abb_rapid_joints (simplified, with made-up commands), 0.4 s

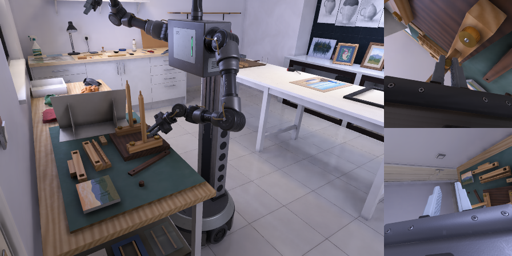R joints 109 57 -52 104 -79 15 -9, 548 -278 718, 60 62 -51, 0 -63 -78, 28. L joints 18 35 -82 120 32 -51 66, 411 83 121, 68 -40 -61, 6 86 -50, 13. Torso joints 920. Base. Camera 928 1197 736, -52 -73 -43, -82 58 1
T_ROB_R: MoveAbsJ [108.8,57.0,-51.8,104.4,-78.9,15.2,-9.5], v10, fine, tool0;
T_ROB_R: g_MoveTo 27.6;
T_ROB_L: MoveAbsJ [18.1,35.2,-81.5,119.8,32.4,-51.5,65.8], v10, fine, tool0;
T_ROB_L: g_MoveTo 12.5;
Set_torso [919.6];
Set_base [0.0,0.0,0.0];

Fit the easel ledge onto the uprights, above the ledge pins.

T_ROB_L: MoveAbsJ [18.0,35.3,-81.5,120.0,32.5,-51.6,65.6], v10, fine, tool0;
T_ROB_L: g_MoveTo 28.6;
